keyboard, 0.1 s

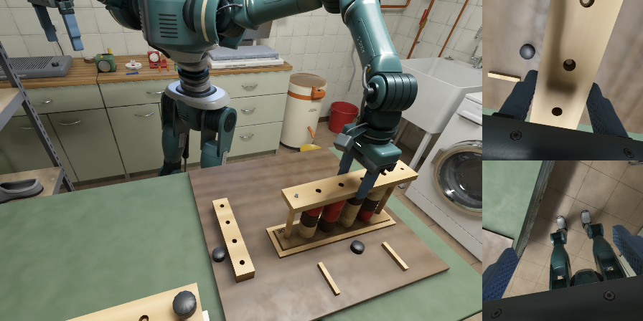R -414 161 650, 0 100 0, -81 0 58, 110. L 259 369 409, 0 100 1, -31 0 95, 55. Base. Camera 544, 3 61 79, 100 -4 0

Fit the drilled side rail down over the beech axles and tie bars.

L> a2 w1 x10
